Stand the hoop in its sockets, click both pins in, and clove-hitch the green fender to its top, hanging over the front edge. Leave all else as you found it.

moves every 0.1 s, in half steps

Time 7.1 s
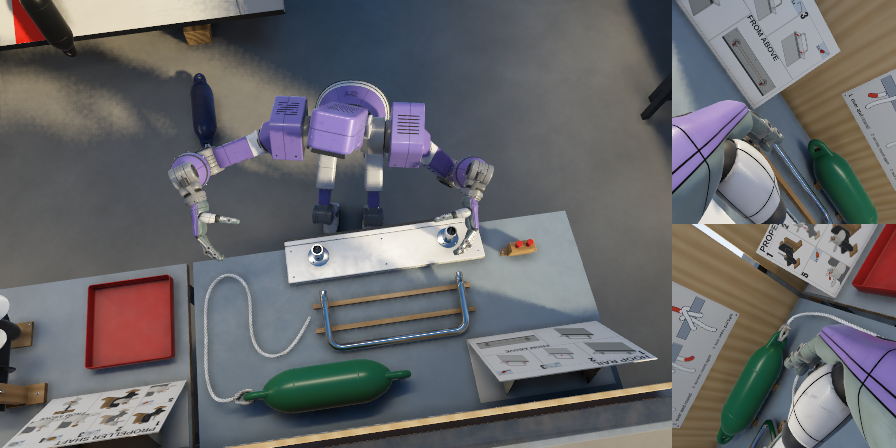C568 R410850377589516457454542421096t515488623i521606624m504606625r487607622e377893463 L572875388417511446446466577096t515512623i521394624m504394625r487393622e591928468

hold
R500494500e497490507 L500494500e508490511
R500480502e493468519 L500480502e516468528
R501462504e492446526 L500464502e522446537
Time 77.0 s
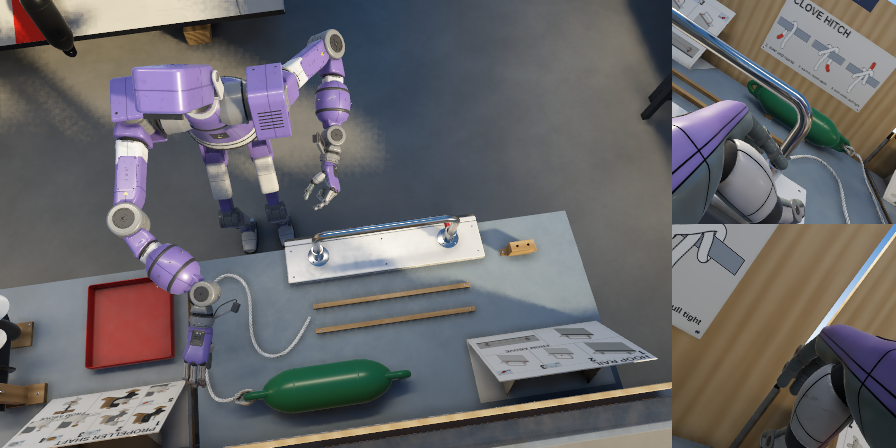C568 R400862285492582443490443419045t515517624i521577625m504577625r487578621e348825382 L468882420432539438435507576020t515477624i515428626m506456574r490459566e480838537

R498554500e491602497 L500554500e499538492
R500548500e496588499 L500548500e499536494
R500538500e496572499 L500540500e499532496
R500532500e498562498 L500534500e499528496
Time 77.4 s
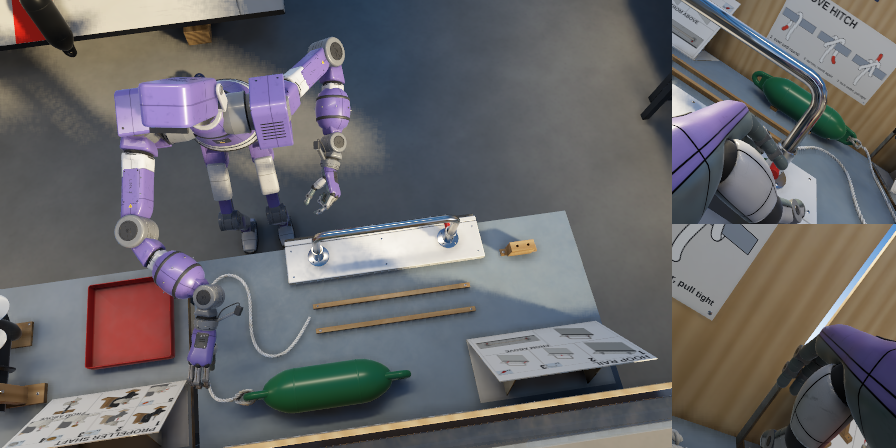C568 R399872285493582443490443419045t515517624i521577625m504577625r487578621e346844381 L468891420432539438435507575020t515477624i515428626m506456574r490459566e480845536

R500532500e500562498 L500534500e501528496
R500534500e502566500 L500536500e501530496
R500538500e502566502 L500538500e501532496
R500538500e504564501 L500538498498500500500e501534496
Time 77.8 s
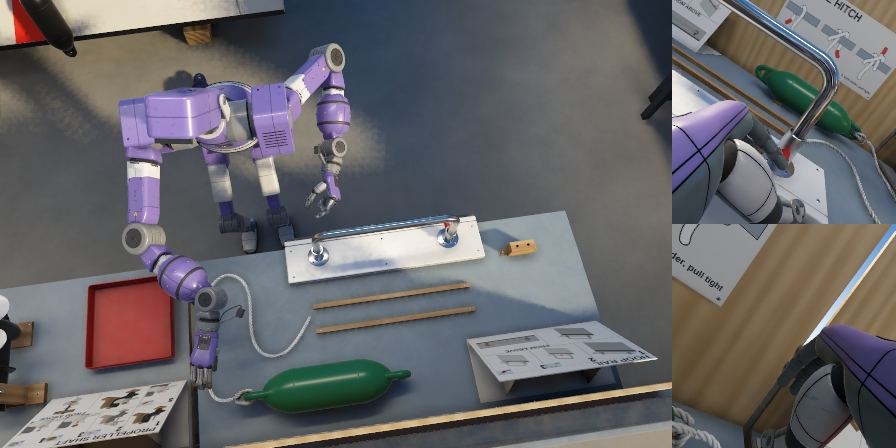C568 R399879285493582443490443419045t515517624i521577625m504577625r487578621e346857381 L468899420432538438435507575020t515477624i515428626m506456574r490459566e480851535

R502538500e507566503 L500540500e501534496
R500536500498500500500e509566503 L500538500e501532496
R500534500e511568506 L500538500e503530495
R500534500e513568508 L500538498e505530493
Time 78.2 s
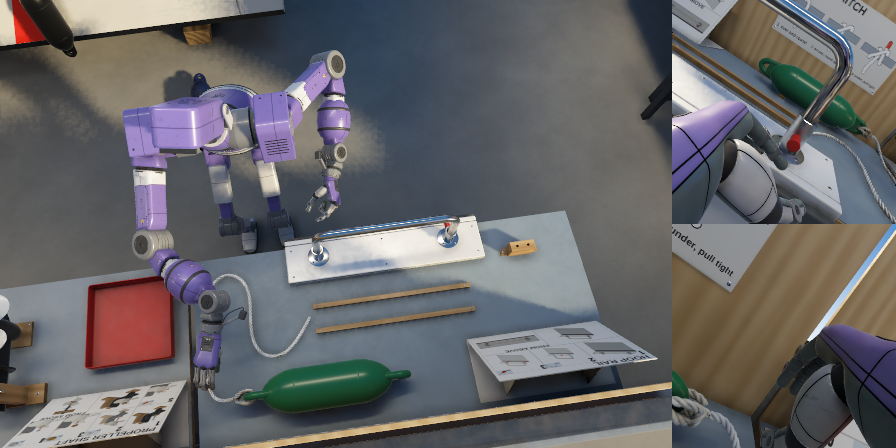C568 R399887285493582443490442419045t515517624i521577625m504577625r487578621e348871382 L468907420432538437435508575020t515477624i515428626m506456574r490459566e481858534

R500530498e517566507 L500534498e505526495
R500524500e519566507 L500524500e505518495
R500508500498502500500e520546509 L500510500498500500500e506506497
R500500500e513520506
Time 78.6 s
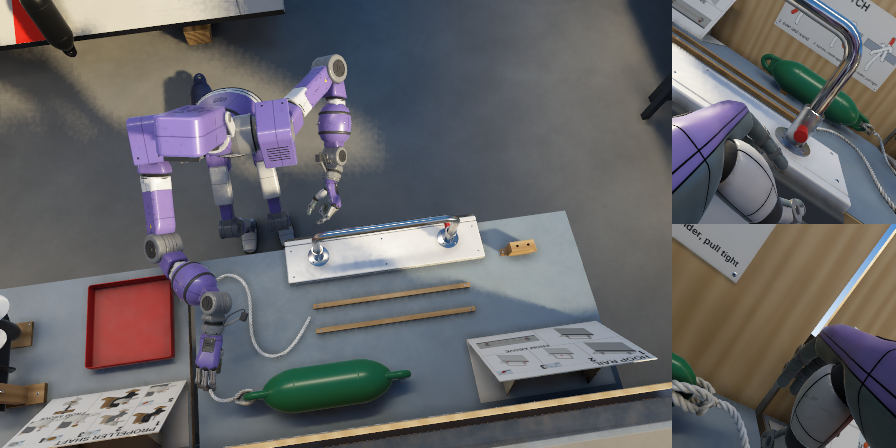C568 R399890285492581442490442419045t515517624i521577625m504577625r487578621e351884384 L468911420432537437435508575020t515477624i515428626m506456574r490459566e482862533

Re505504505
R500504500500500500500
hold
R500506498500500498500
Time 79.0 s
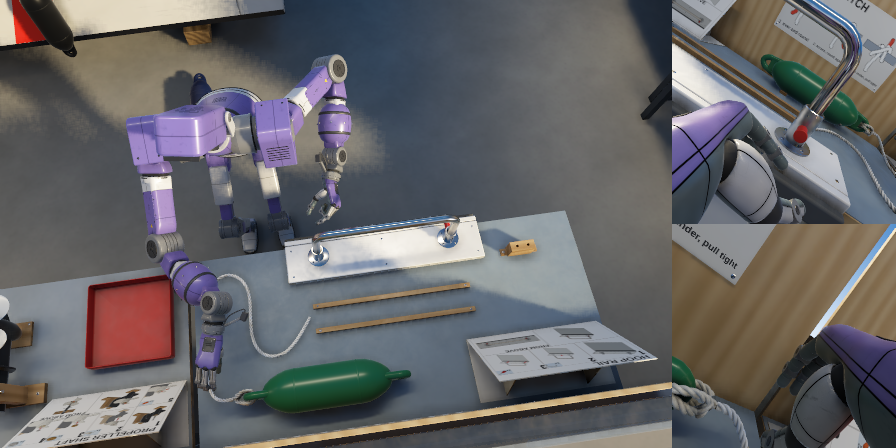C568 R399890285492581442490441420045t515517624i521577625m504577625r487578621e352884384 L468911420432537437435508575020t515477624i515428626m506456574r490459566e482862533

R498520486498498488500
R496538472496498476500
R493548465495496468500
R495550464495496468500
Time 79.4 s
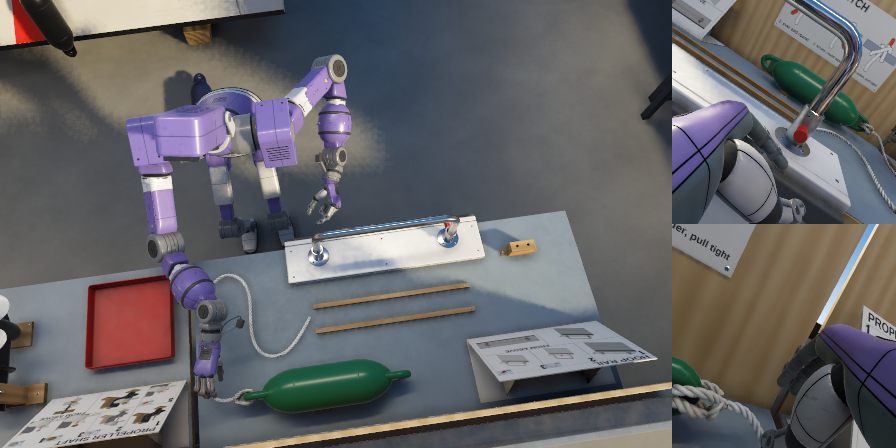C568 R399898279508580440481442421045t515517624i521577625m504577625r487578621e352886385 L468911420432537437435508575020t515477624i515428626m506456574r490459566e482862533

R495550464496498472500
R499544468496498476500
R502536473498498484500
R505530477
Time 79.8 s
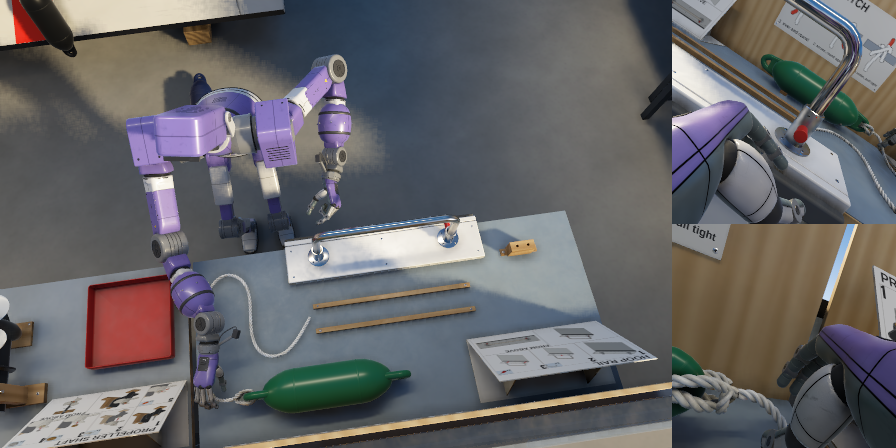C568 R399906273519577439474444421045t515517624i521577625m504577625r487578621e355887386 L468911420432537437435508575020t515477624i515428626m506456574r490459566e482862533

R507526479
R507526479
R504516487
R501506496
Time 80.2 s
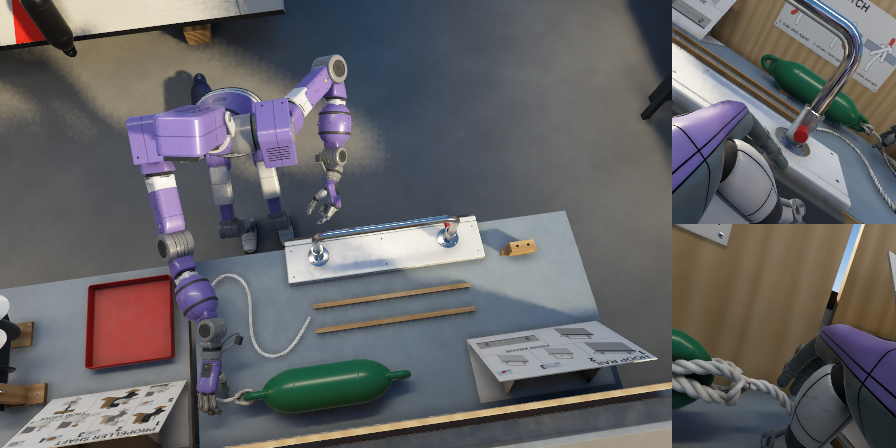C568 R401911269520577439474444421045t515517624i521577625m504577625r487578621e362882384 L468911420432537437435508575020t515477624i515428626m506456574r490459566e482862533

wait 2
Rt500502500i500498500m500498500r500498500
Rt500505500i500495500m500495500r500495500
hold
Rt500504500i500495500m500496500r500495500
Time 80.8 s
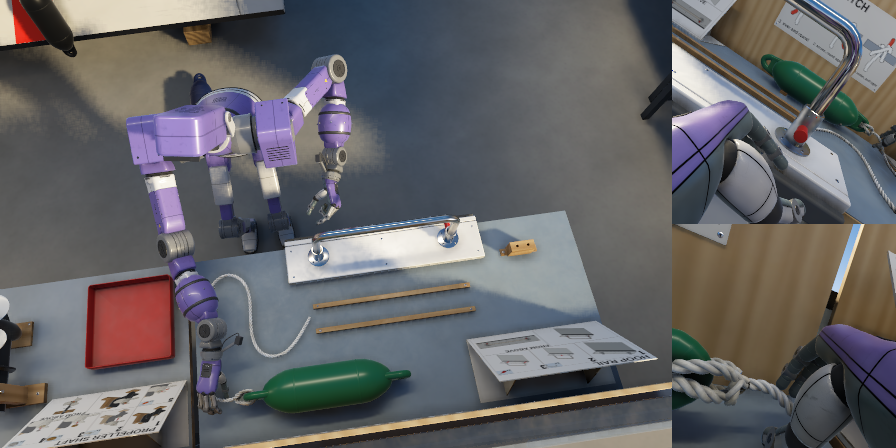C568 R400911269519577439474444421038t515520624i521573625m504573625r487574622e362882384 L468911420432537437435508575020t515477624i515428626m506456574r490459566e482862533

Rt500504500i500495500m500496500r500495500
Ri500495500m500496500r500495500
Rt500503500i500495500m500496500r500495500
Rt500503500i500495500m500496500r500495500
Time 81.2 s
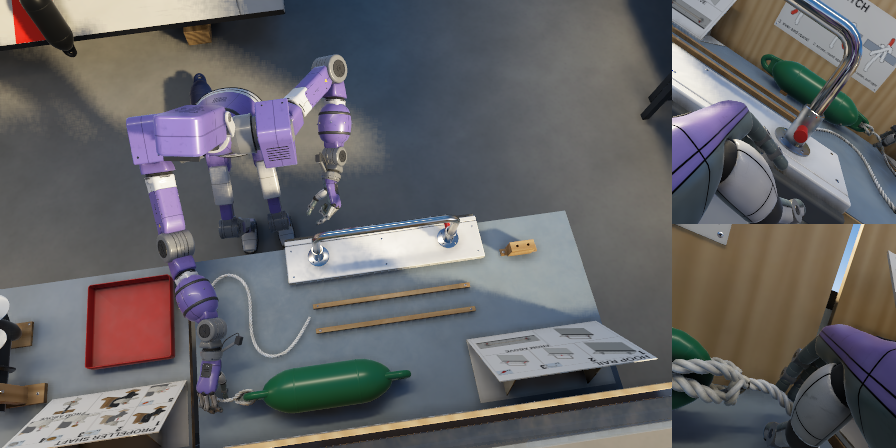C568 R400911269519577439474444421029t515524624i521567625m504569625r487568621e362882384 L468911420432537437435508575020t515477624i515428626m506456574r490459566e482862533

Rt500504500i500495500m500496500r500495500
Rt500504500i500495500m500496500r500495500
Rt500504500i500495500m500495500r500495500
Rt500504500i500495500m500496500r500495500
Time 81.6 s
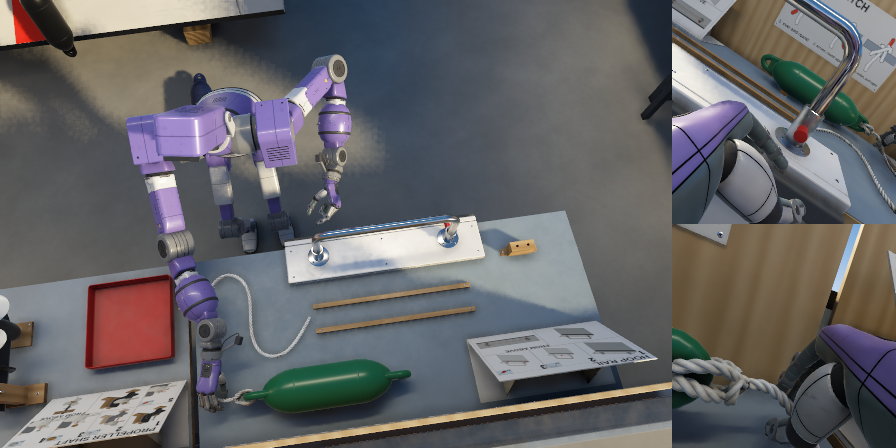C568 R400911269519577439474444421019t515528624i521561625m504564625r487562622e362882384 L468911420432537437435508575020t515477624i515428626m506456574r490459566e482862533

Rt500504500i500495500m500495500r500495500
Rt500504500i500495500m500495500r500495500
Rt500504500i500495500m500495500r500495500
Rt500504500i500494500m500495500r500495500
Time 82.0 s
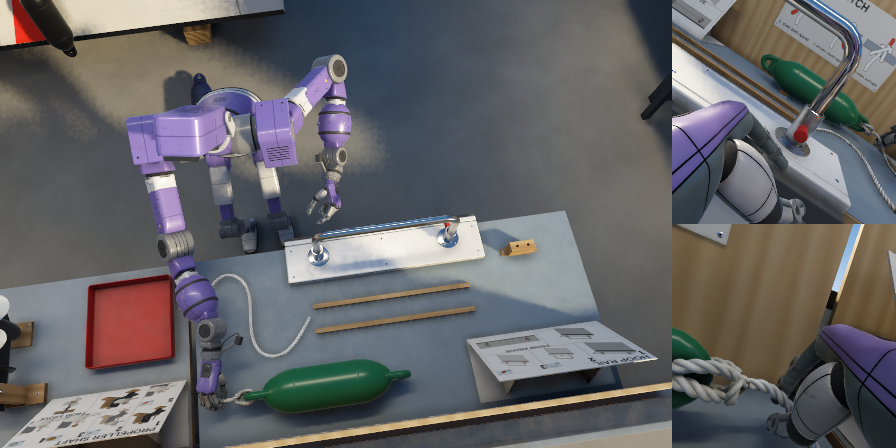C568 R400911269519577439474444421009t515533624i521555626m504558625r487556622e362882384 L468911420432537437435508575020t515477624i515428626m506456574r490459566e482862533

Rt500504500m500495500r500495500
Rt500504500m500495500
Rt500505500i500495499m500495500r500495500
Rt500505500i500495499m500495500r500495500
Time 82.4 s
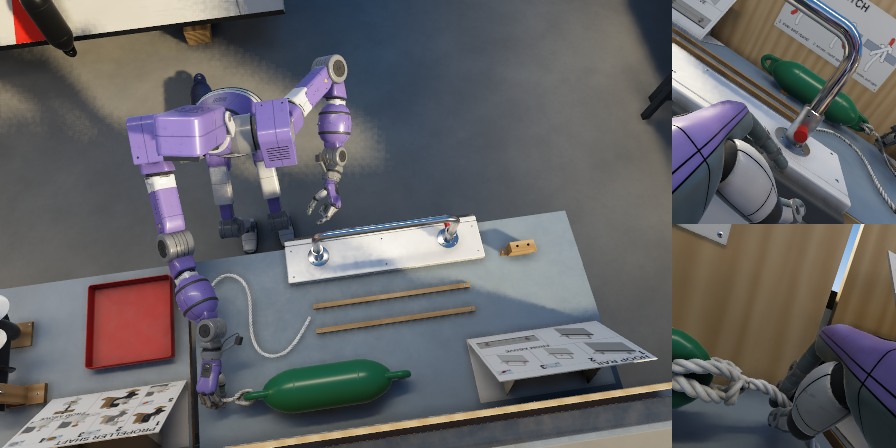C568 R400911269519577439474444421000t515537624i521552626m504552625r487550622e362882384 L468911420432537437435508575020t515477624i515428626m506456574r490459566e482862533

Rt500505500m500495500
Ri499497499
Rt502518494i498488496m501496498
Rt504535484i497478490m501491495
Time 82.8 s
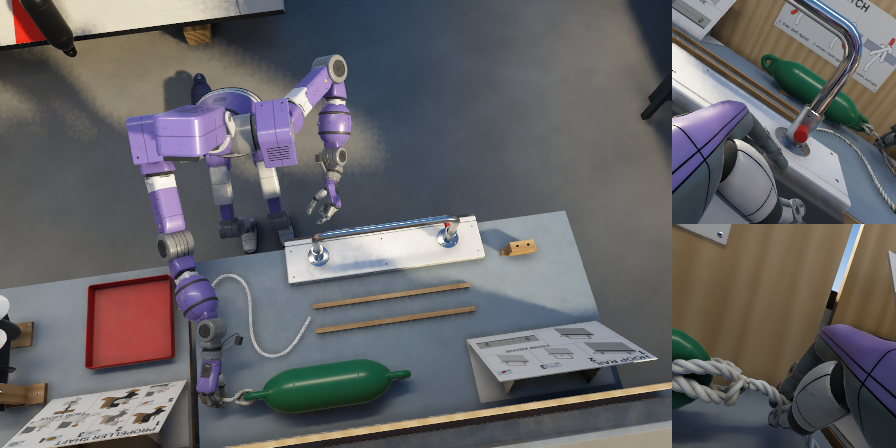C568 R400911269519577439474444421000t515537625i521552626m504547625r487547622e362882384 L468911420432537437435508575020t515477624i515428626m506456574r490459566e482862533

Rt507547471i496470483m502487491
Rt507544473m502488493
Rt506541474m502491495
Ri496473485
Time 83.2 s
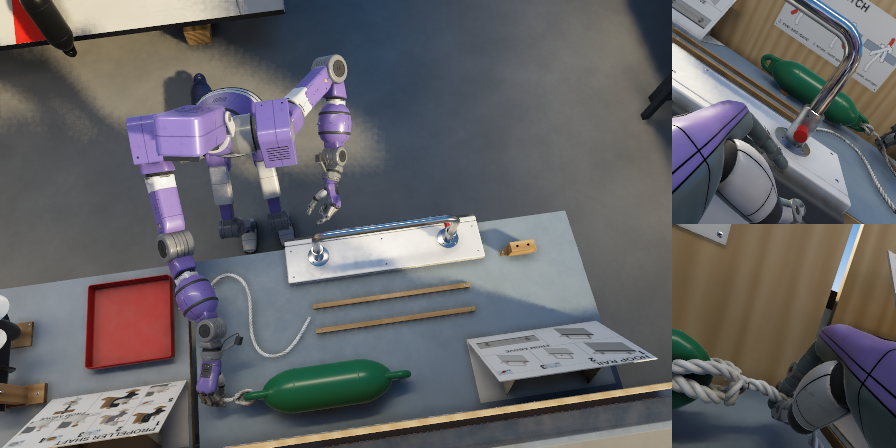C568 R400911269519577439474444421000t515544623i522549625m504543623r487547622e362882384 L468911420432537437435508575020t515477624i515428626m506456574r490459566e482862533

hold
Rm501492495
hold
R500498500
R502480502
R504458501
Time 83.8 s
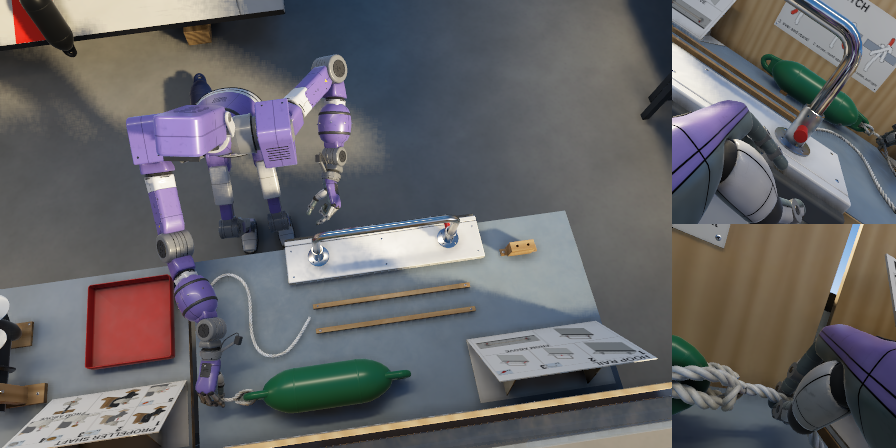C568 R400908269519577439474444421000t515544623i522550626m504543623r487547622e361882384 L468911420432537437435508575020t515477624i515428626m506456574r490459566e482862533

R509444503498500502500
R510436502499498504500
R513430506497496507500
R518422509496494511500e488482490
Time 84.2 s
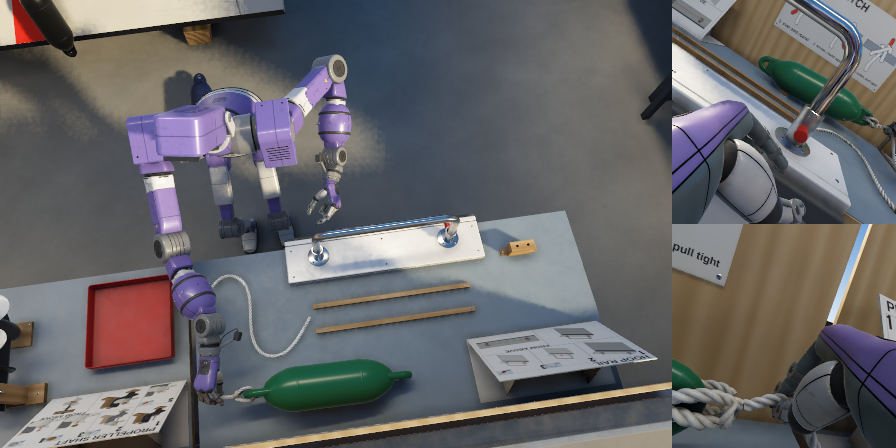C568 R403895270517577438477442422000t515544623i522550626m504543623r487547622e359880383 L468911420432537437435508575020t515477624i515428626m506456574r490459566e482862533

R522416513494494517500e490474487
R524414514495492519500
R527412516495492521500
R527414516495492521500
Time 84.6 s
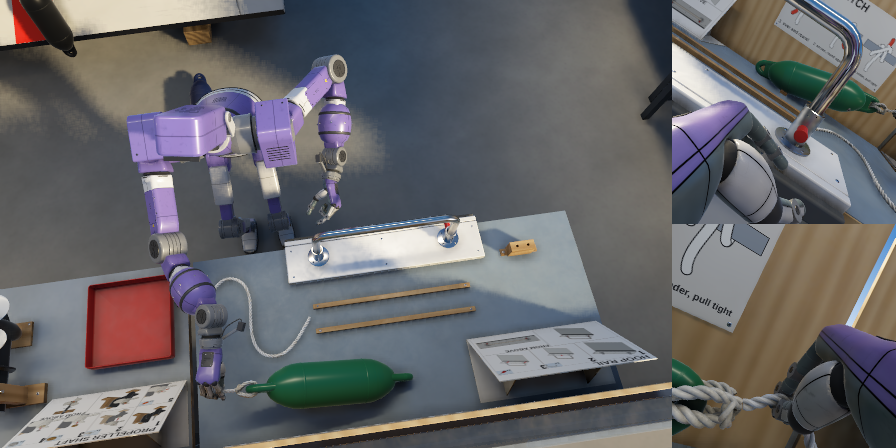C568 R408877273510576436490436423000t515544623i522550626m504542623r487547622e358875381 L468911420432537437435508575020t515477624i515428626m506456574r490459566e482862533

R529408516493490519500
R527412518494490517500
R530412524494490513500
R532418527493490509500e501468492
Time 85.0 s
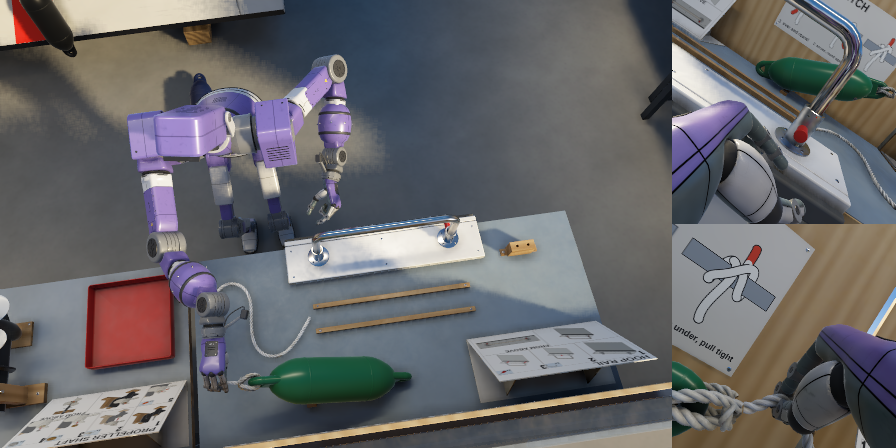C568 R414859277506574433503432426000t515544623i522550626m504542623r487547622e360868378 L468911420432537437435508575020t515477624i515428626m506456574r490459566e482862533

R535420531492488503500e499470492
R536424535492486501500
R538424537492486499500
R538424537494488499500
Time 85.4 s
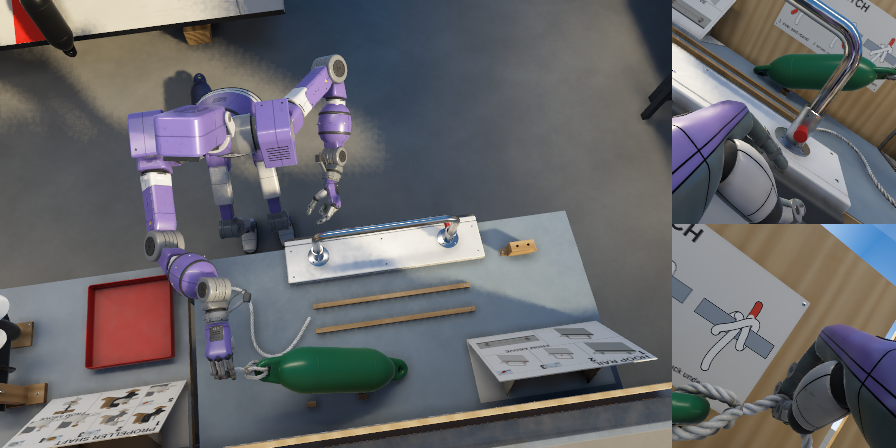C568 R422843284511570429511428431000t515544623i522550626m504542623r487547622e360863377 L468911420432537437435508575020t515477624i515428626m506456574r490459566e482862533

R540422536493488497500
R538424537491486497500
R540424538491486497500
R536428535494488499500e510464499
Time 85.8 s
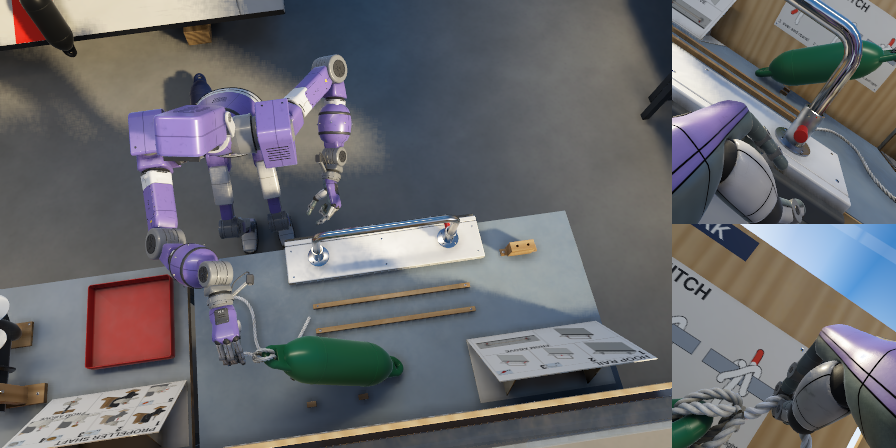C568 R430828292519565427516424437000t515544623i522550626m504542623r487547622e363857377 L468911420432537437435508575020t515477624i515428626m506456574r490459566e482862533

R524450525496492499500
R507480509
hold
hold
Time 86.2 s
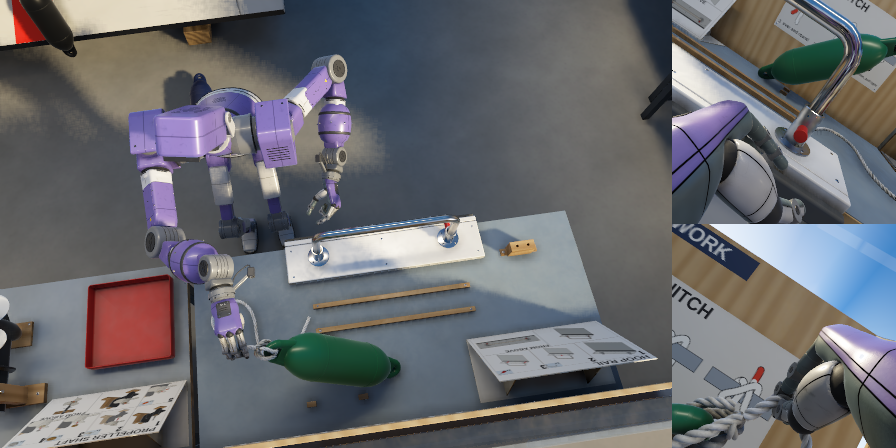C568 R432823294521564426517423438000t515544623i522550626m504542623r487547622e364853377 L468911420432537437435508575020t515477624i515428626m506456574r490459566e482862533

R500498502
hold
hold
hold
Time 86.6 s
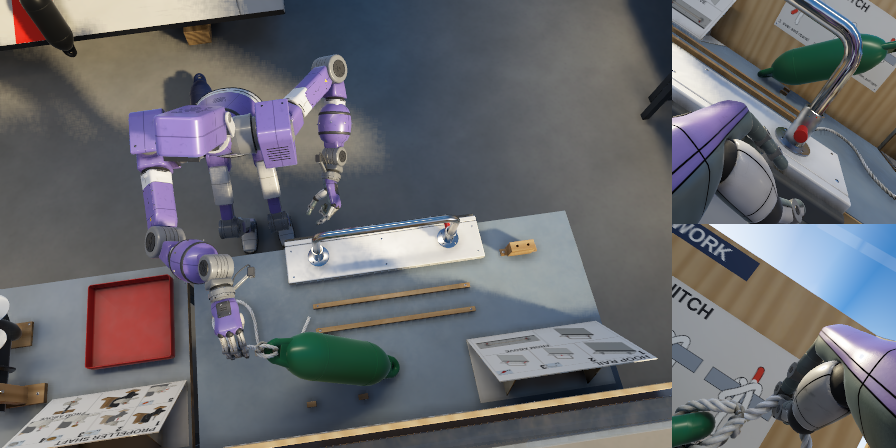C568 R432823294521564426517423438000t515544623i522550626m504542623r487547622e364853377 L468911420432537437435508575020t515477624i515428626m506456574r490459566e482862533

hold
hold
hold
hold
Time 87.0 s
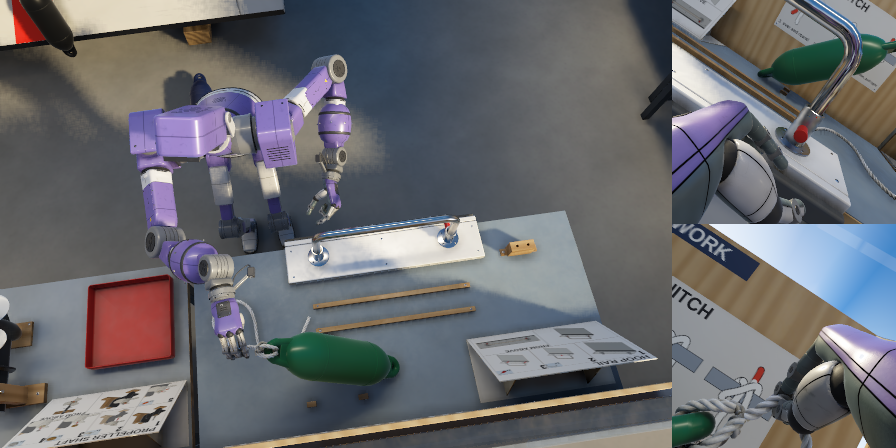C568 R433823294521564426517423438000t515544623i522550626m504542623r487547622e364854377 L468911420432537437435508575020t515477624i515428626m506456574r490459566e482862533

hold
R500494502e502498502 L500496500e502494500
R498482502e511496504 L500486500e504484499
R498470502e515488508 L500474500e506474499
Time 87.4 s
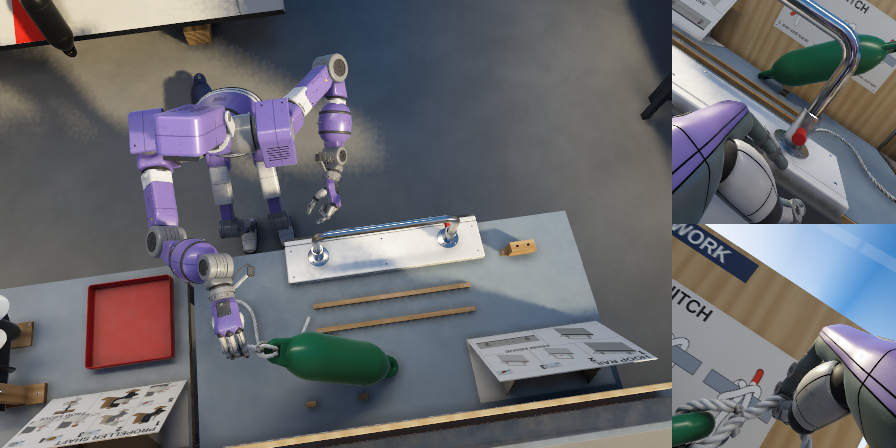C568 R432821294521564426517423438000t515544623i522550626m504542623r487547622e365853377 L468909419432537437435508575020t515477624i515428626m506456574r490459566e483861533

R498458502e518476509 L500464500e506466499
R501450504498500500500e518468511 L500458500e506462501
R500448502e516462512 L500454500e507458503
R500456502e512462510 L500458500498500498500e504462501
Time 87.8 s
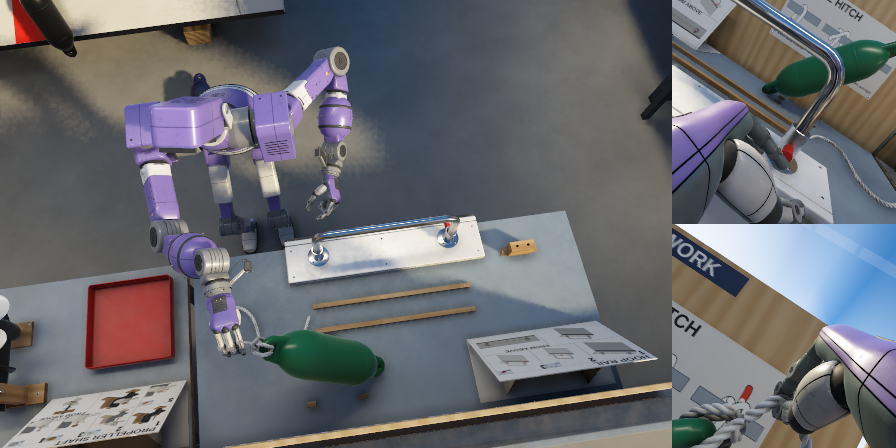C568 R432811294521564426517423439000t515544623i522550626m504542623r487547622e369847379 L468900419432537437435508575020t515477624i515428626m506456574r490459566e484853533

R498454502e509460509 L500458500e504462501
R498456502e509462509 L500460500e504464501
R500458502e507462509 L498460500e504466501
R500460502e507462509 L498462500e503468504
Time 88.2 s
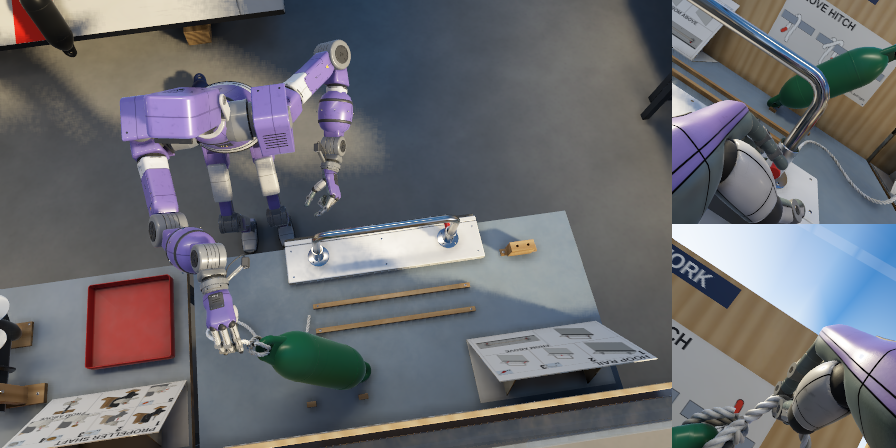C568 R433803294521564426518423439000t515544623i522550626m504542623r487547622e371839381 L468892419432537437435509575020t515477624i515428626m506456574r490459566e485845534

R498454502e505460509 L500462500e503468504
R497458505e503462510 L500464502e504470501
R499462504e503462510 L500464502e504470501
R500458502e506460511 L500464500e505470503
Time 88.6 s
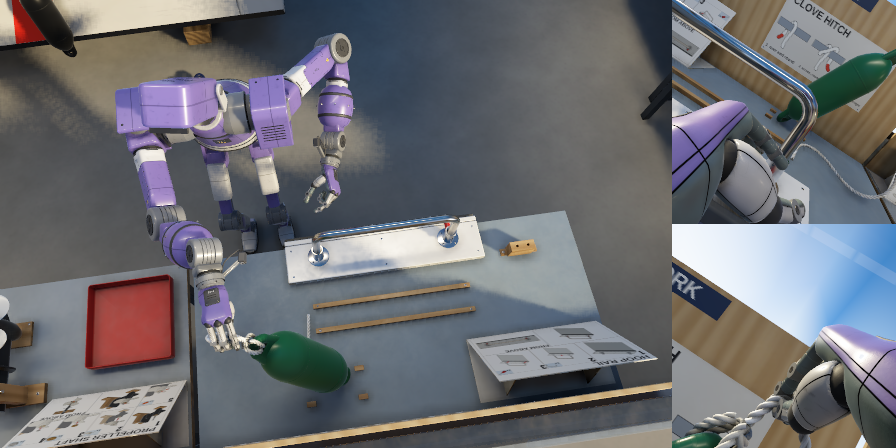C568 R432795295521564426517423439000t515544623i522550626m504542623r487547622e372831383 L468884419432537437435509575020t515477624i515428626m506456574r490459566e486838534

R500458502498500498500e506460511 L500464500e504472501
R500456502e504454514 L500460500498500500500e505468503
R499448504e506444515 L500454500e507464505
R499444504e507440517 L500452502e507462505
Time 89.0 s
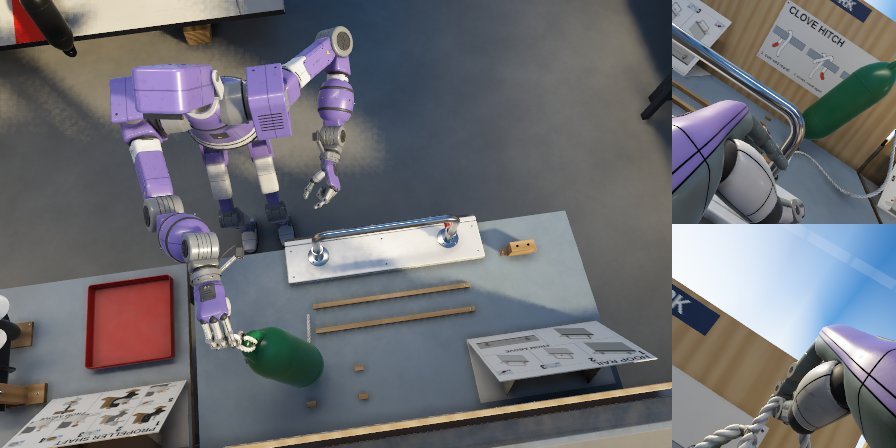C568 R432785295521563425517422439000t515545623i522550626m504542623r487547622e373821386 L468875419432536436435510575020t515477624i515428626m506456574r490459566e487832535

R501448504e507442517 L498456502e505466505
R499454504e507446519 L500460502e505470505
R497458505e505446521 L500460500e507474505
R498454502e506438525 L500458500e507472507
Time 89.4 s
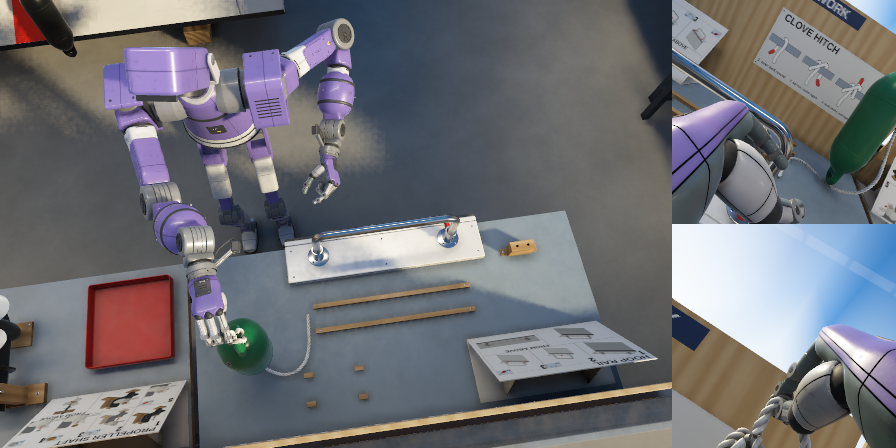C568 R432775295521563425517422440000t515544623i522550625m504542623r487547622e374809390 L468866419432536436435510575020t515477624i515428626m506456574r490459566e488825536

R500456502e508434529 L498460502e509474507
R502468500502500500500e511432533 L499466504e509478507
R504482499e509436535 L501478504502500500500e507486507
R501502496504500501500e510462525 L500492502504500499500e507494503
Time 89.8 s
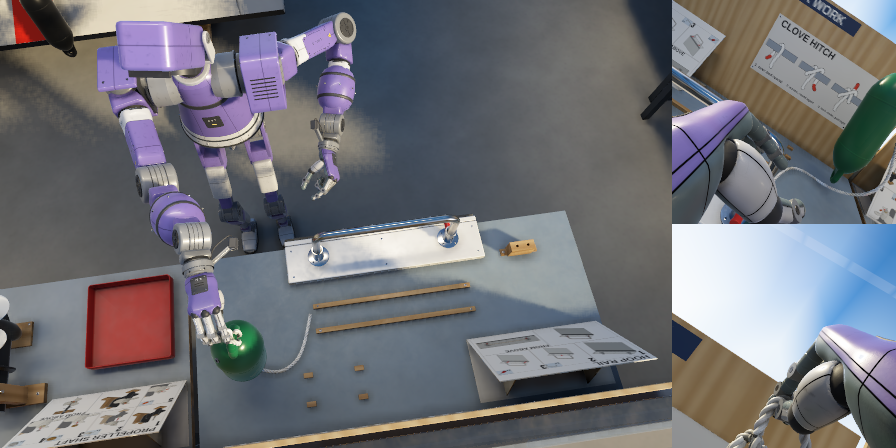C568 R432770294521563425517422439000t515544623i522550625m504542623r487547622e376796396 L468859419432537436435509575020t515477624i515428626m506456574r490459566e490821538

R501508496e507486509 L500500502e504498499
R500510498504500499500e504502499 L500502502e502498500
L500496500500500500500e500498502
R497482507
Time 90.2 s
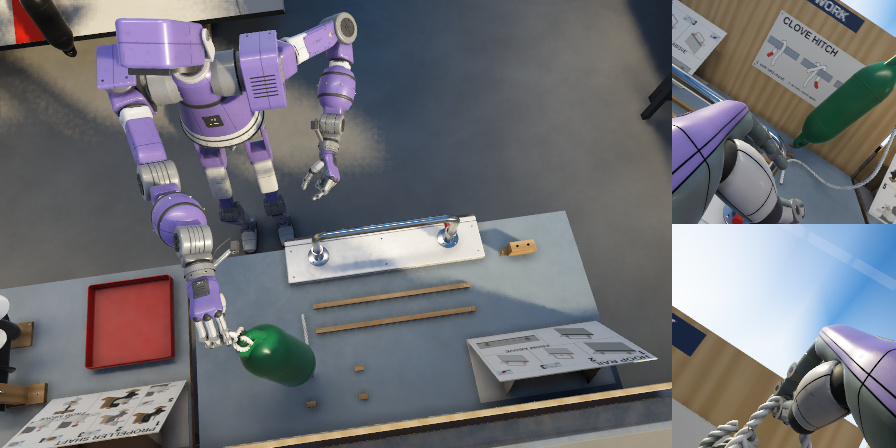C568 R433772294521564426517423438000t515545623i522550625m504542623r487547622e377794398 L468860420432538437435508575020t515477624i515428626m506456574r490459566e490820538

hold
R497484509500498500500
R495458523498496498500e478498491
R496438537496492499500e463492485
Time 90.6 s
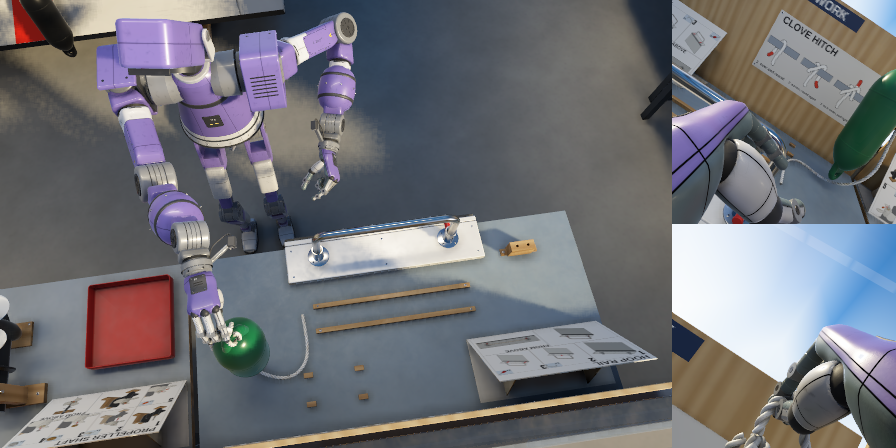C568 R432768296523563426518423439000t514545623i522550625m504542623r487547622e375795397 L468860419432538437435508575020t515477624i515428626m506456574r490459566e490820538

R494430543496490499500e459484486
R496432543496490499500e460476488
R498434541495490497500e460470490
R496434541497490496500e458464492
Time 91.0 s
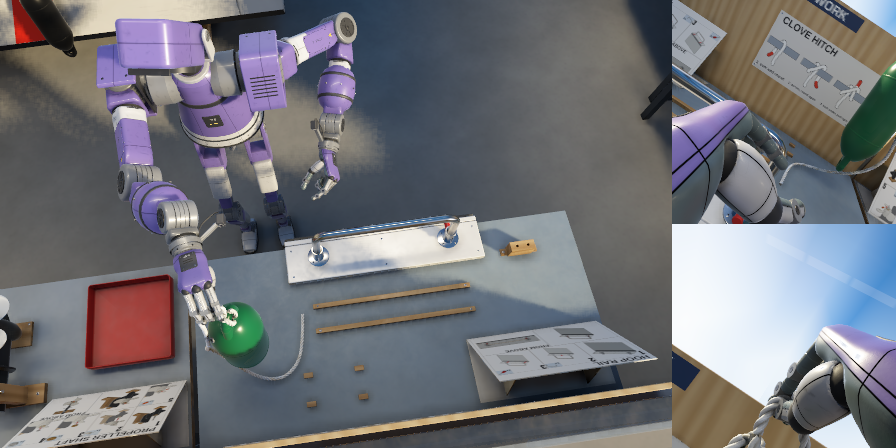C568 R432755304529560425521420444000t514545623i522550625m504542623r487547622e367791394 L468860420432538437435508575020t515477624i515428626m506456574r490459566e490820538

R494434541498490498500e465462495
R494436541498490498500e478468499
R494436541496490499500e484474500
R494436539495490497500
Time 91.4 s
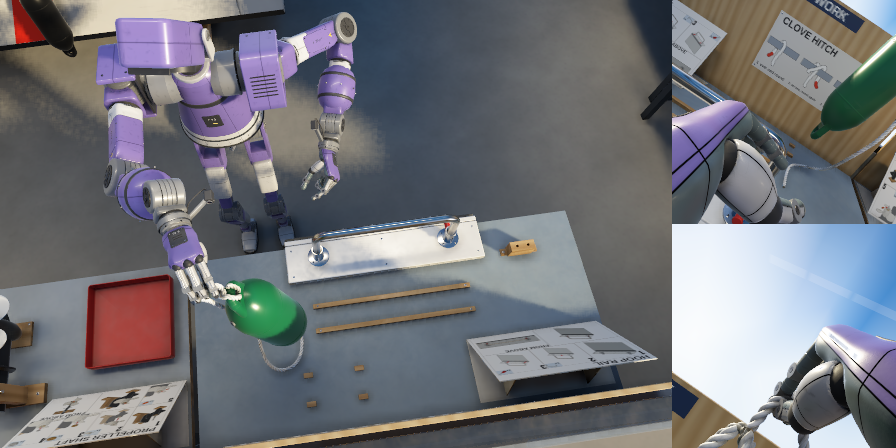C568 R431742313534558426525418448000t514545623i522550625m504542623r487547622e362784393 L468860420432538437435508575020t515477624i515428626m506456574r490459566e490820538

R494442537498490498500
R494440539497490496500
R492440542495490497500
R494446541495490497500
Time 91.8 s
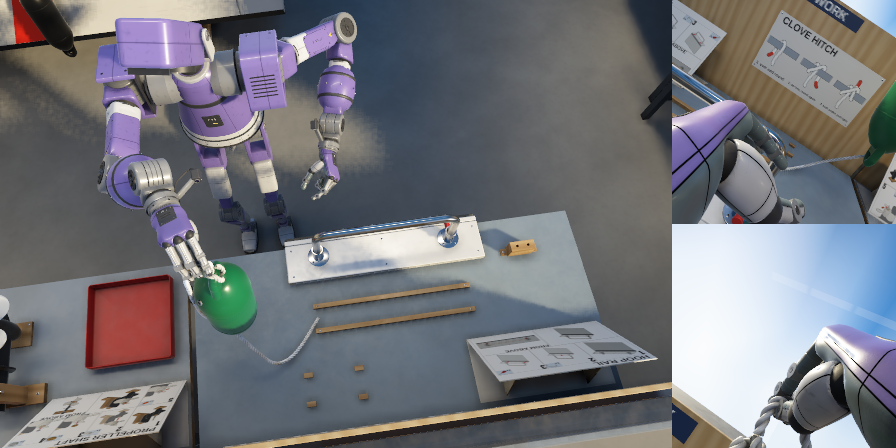C568 R430731320541555427526416452000t514545623i522550625m504542623r487547622e359780393 L468860420432538437435508575020t515477624i515428626m506456574r490459566e490820538

R494444539498490498500
R496444541498490498500
R496446539495490497500
R496446541495490497500
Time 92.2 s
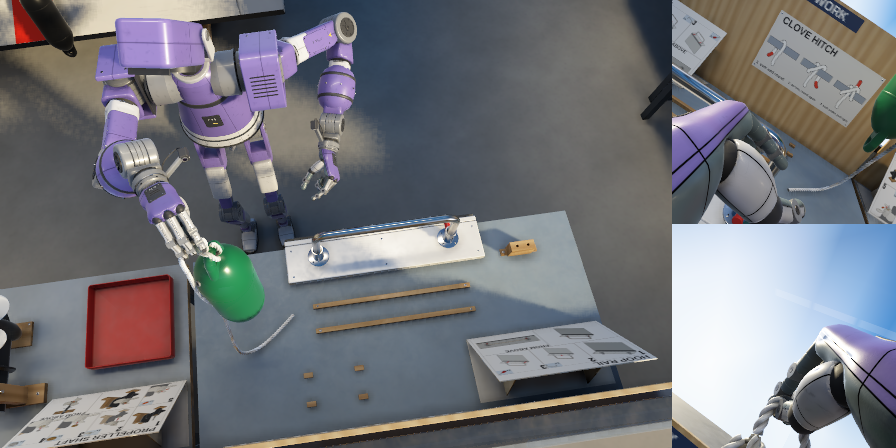C568 R429720328547552428528414457000t514545623i522550625m504542622r487547622e358776394 L468860420432538437435508575020t515477624i515428626m506456574r490459566e490820538

R496446539498492498500
R495452535498492498500
R497472521
hold
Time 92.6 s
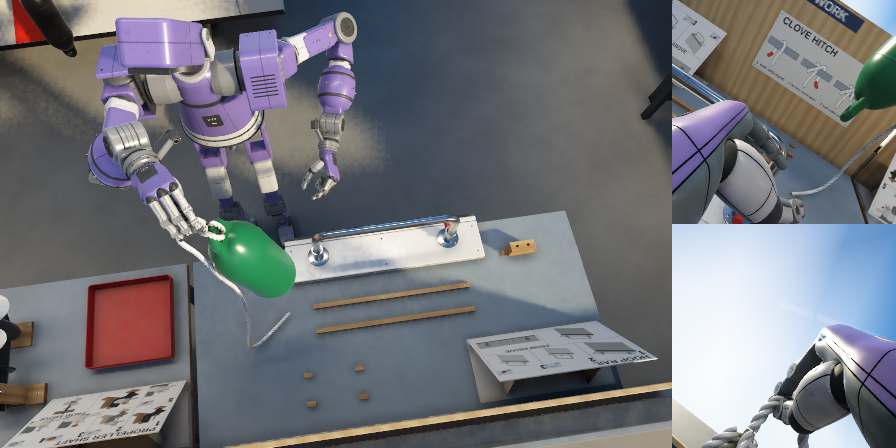C568 R429713334550550430530414459000t514545623i522550625m504542622r487547622e358771395 L468860420432538437435508575020t515477624i515428626m506456574r490459566e490820538

hold
hold
hold
hold
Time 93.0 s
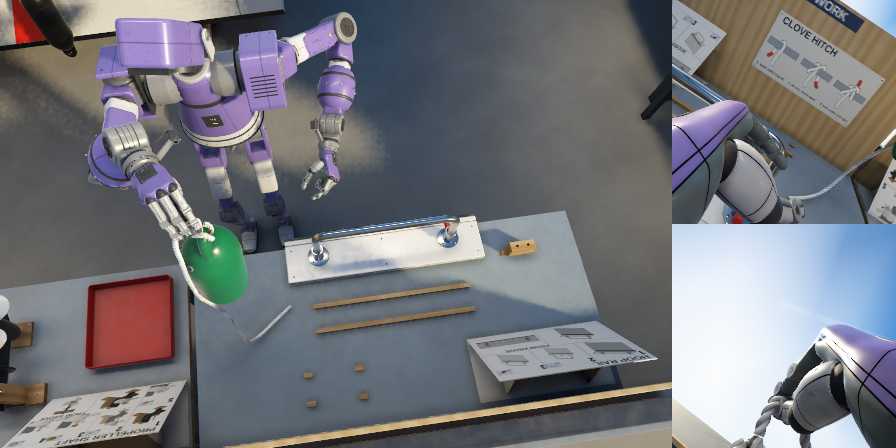C568 R429713333550550430529414459000t514545623i522550625m504542622r487547622e358771395 L468860420432538437435508575020t515477624i515428626m506456574r490459566e490820538

R499494504
hold
hold
hold
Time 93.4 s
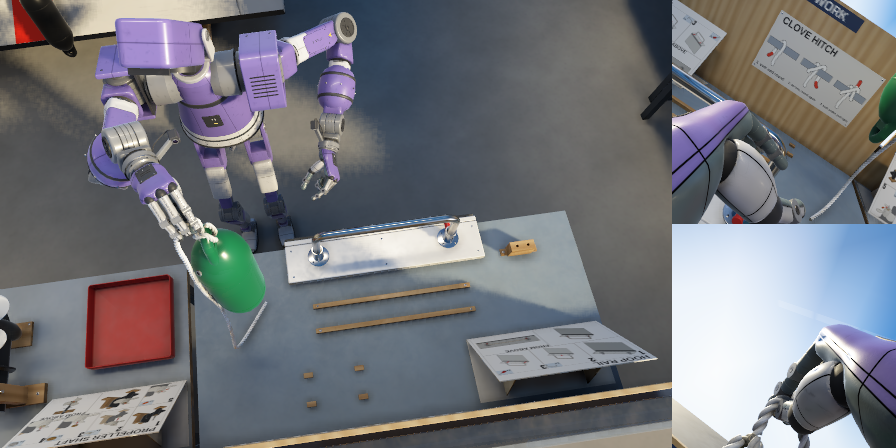C568 R429713333550550430530414459000t514545623i522550625m504542623r487547622e358771395 L468860420432538437435508575020t515477624i515428626m506456574r490459566e490820538

R499496504
B499502500
B498504500
B498507500
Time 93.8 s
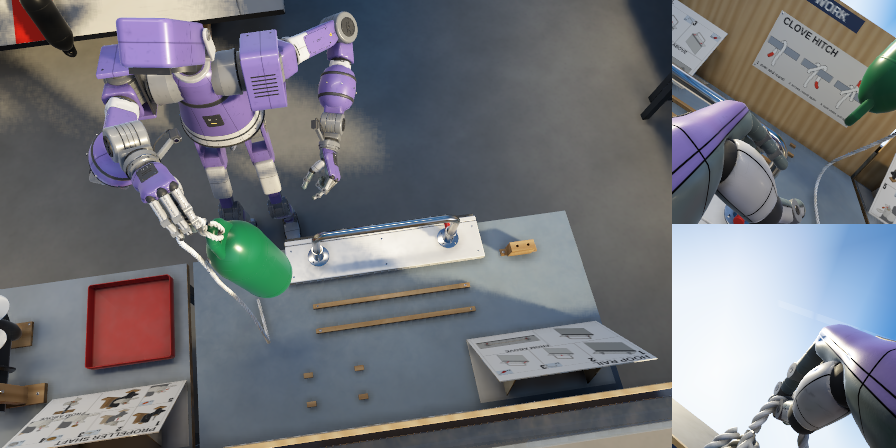C568 R429713334550550430529414459000t514545623i522550625m504542622r487547622e358771396 L468860420432538437435508575020t515477624i515428626m506456574r490459566e491820538

B497511500
B496514500
B495517500
B494519499
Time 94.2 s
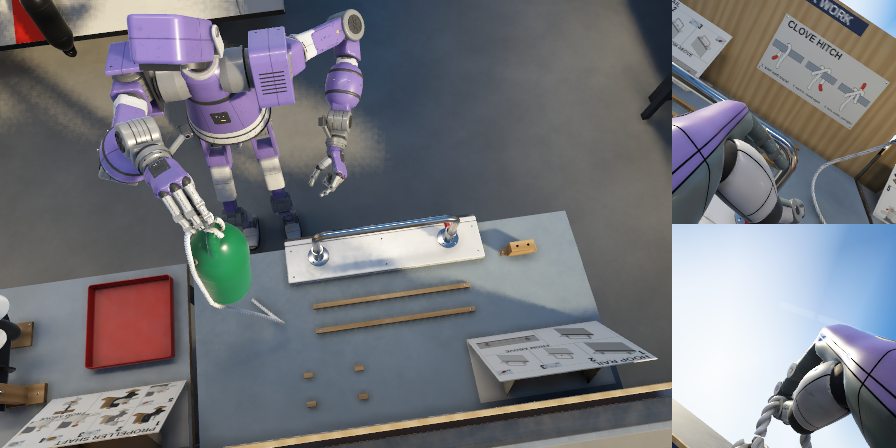C568 R435713337550550430529414459000t514545623i522550625m504542623r487547622e363771398 L474860423432538437435508575020t515477624i515428626m506456574r490459566e496820540

B493522499
B492524500
B492527500
B492529500
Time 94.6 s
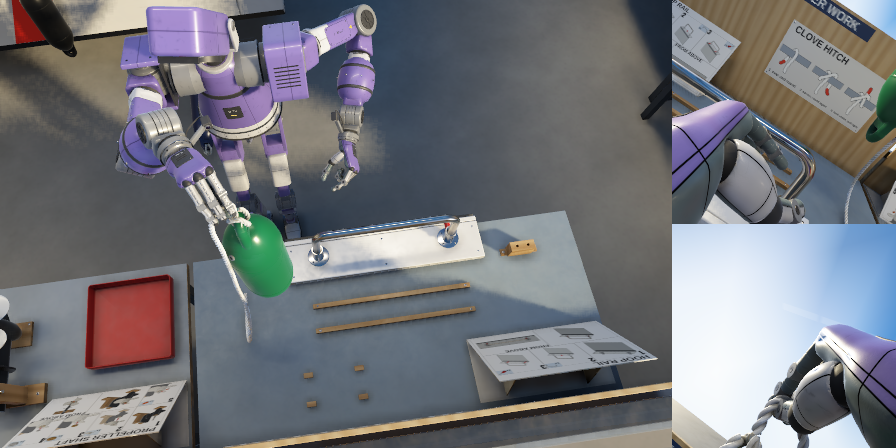C568 R445713341550550430529414459000t514545623i522550625m504542623r487547622e373771403 L484860427432538437435508575020t515477624i515428626m506456574r490459566e505820545

B491531500
B490532500
B489535499
B489536499
